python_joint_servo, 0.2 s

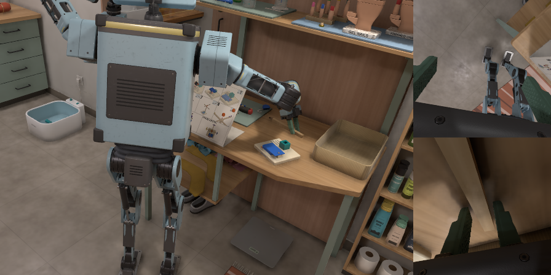R joints 30 66 -27 75 47 -95 134, 311 -669 15, -36 -36 -86, 70 -71 0, 29. L joints -12 135 39 119 -54 74 -130, 379 261 358, 0 0 -100, 0 -100 0, 110. Torso joints 484. Base. Camera -1281 -305 900, 85 4 -53, 10 -99 8
right.servo_j([0.529, 1.150, -0.475, 1.308, 0.827, -1.662, 2.344])
right.gripper.move(0.029)
left.servo_j([-0.212, 2.355, 0.676, 2.082, -0.945, 1.288, -2.276])
left.gripper.move(0.110)
torso.move(0.484)
base.move(0.000, 0.000, 0.000)

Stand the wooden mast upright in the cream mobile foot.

right.gripper.move(0.000)
